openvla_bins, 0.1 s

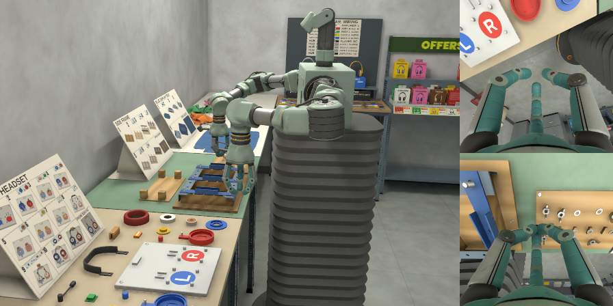R -50 2 2134, -1 96 29, 62 -22 76, 1, tips 0 -7 147, 8 5 147, -8 5 147. L 30 111 1411, -1 96 29, 6 -29 96, 21, tips 0 19 146, 16 -9 147, -16 -9 147. Base. Camera 702, 1 -96 -29

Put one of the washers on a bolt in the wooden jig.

116 128 114 128 128 128 0 128 128 128 128 128 128 128 128 128 128 128 128 128 128 128 38 128 128 128 128 128 128 128 128 128 128 128 128
